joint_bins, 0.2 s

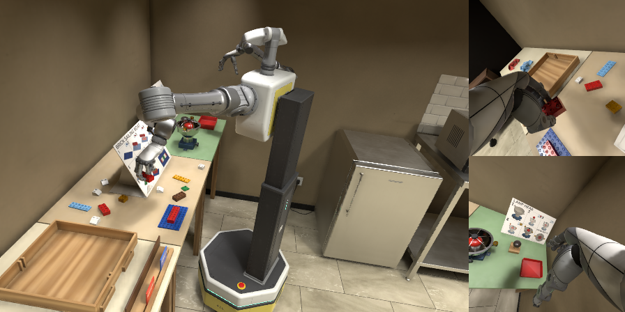R joints 14 79 17 131 76 -93 40, 505 -456 472, 0 0 -100, 100 0 0, 104, tips 9 -10 133, 25 112 135, 7 113 135, -11 113 131. L joints 47 99 -75 133 -126 91 -33, 330 494 210, 2 1 -100, 1 -100 -1, 26, tips 15 -28 134, 25 -70 135, 6 -69 135, -11 -47 60. Torso joints 827. Base. Camera -468 1309 951, 38 -79 -48, -87 -49 11

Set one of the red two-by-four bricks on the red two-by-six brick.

128 128 128 128 128 128 128 255 128 128 128 128 128 128 128 128 128 128 128 128 119 132 123 146 104 120 120 26 128 128 128 128 128 128 128 128 128 128 128 128 128 128 128 128
